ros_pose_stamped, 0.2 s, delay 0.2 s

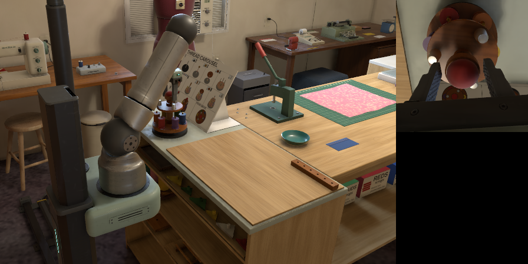R 413 396 168, 0 0 -100, -15 99 0, 55. Base. Camera -342 -1039 786, 48 76 -44, 85 -52 3
pose: {position: {x: 0.4134, y: 0.3963, z: 0.1684}, orientation: {x: 0.074, y: -0.997, z: 0.000, w: 0.002}}
gripper: {position: 0.0551}
base: {forward: 0.0000, left: 0.0000, turn_left: 0.000}

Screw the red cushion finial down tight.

pose: {position: {x: 0.4141, y: 0.3960, z: 0.1684}, orientation: {x: 0.306, y: -0.952, z: 0.001, w: 0.002}}
base: {forward: 0.0000, left: 0.0002, turn_left: 0.000}
